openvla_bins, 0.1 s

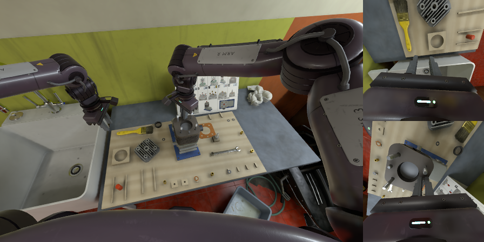R 12 -26 634, -1 60 80, -69 -58 43, 7. L -337 18 623, 0 61 79, -2 79 -61, 30. Base. Head 3 52. Camera 1496, 0 -61 -79

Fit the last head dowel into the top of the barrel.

128 129 130 128 128 128 0 128 128 128 128 128 128 69 128 128 128 128 128
